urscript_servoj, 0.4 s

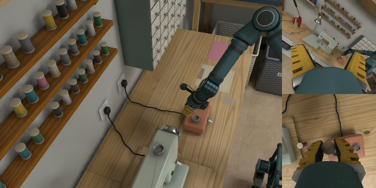R joints -31 -51 -106 123 63 -41 90, 31 -659 157, -1 -43 -90, -100 4 0, 27. L joints 7 7 1 131 79 68 65, 432 68 506, 21 -98 -7, -88 -22 41, 87. Torso joints 193. Camera 839 -479 1172, -60 -31 -74, -39 92 -7
servoj([-0.5328, -0.8861, -1.8445, 2.1399, 1.0918, -0.7181, 1.5790]) # right
rq_move(176) # right
servoj([0.1208, 0.1216, 0.0138, 2.2910, 1.3708, 1.1881, 1.1423]) # left
rq_move(1) # left
set_torso([0.193])

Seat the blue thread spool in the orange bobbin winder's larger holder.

servoj([-0.4267, -0.8722, -1.8003, 2.3335, 1.0398, -0.7753, 1.7176]) # right
rq_move(193) # right
servoj([0.1203, 0.1215, 0.0141, 2.2907, 1.3707, 1.1871, 1.1429]) # left
